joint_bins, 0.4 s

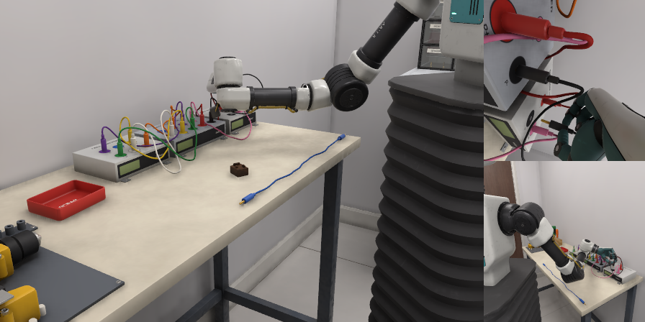R joints 19 26 74 -46 -96 20, 363 -586 101, -69 -55 -47, 60 -80 6, 0, tips 18 35 106, 19 56 108, 7 45 63, -10 44 56, -22 42 50. Torso joints 362. Base. Camera 761 765 390, -28 -90 -33, -95 30 -1

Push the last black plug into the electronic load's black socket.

129 126 121 123 131 129 2 128 128 128 129 127 128 128 128 128 128 128 128 128 128 128 128 128 128 128
